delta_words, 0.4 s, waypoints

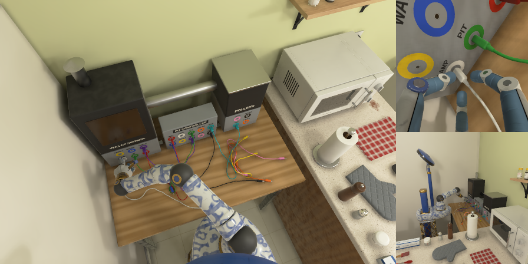R -427 1271 518, -25 65 72, 20 76 -62, 29, tips 0 -19 147, 20 12 146, -22 12 146. Base. Camera 1335, -1 87 49, 100 1 0

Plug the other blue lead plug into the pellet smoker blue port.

R right 7 up 16 near 11 tipaway 0 close 4t500500500i498498500m504498500 B500500500
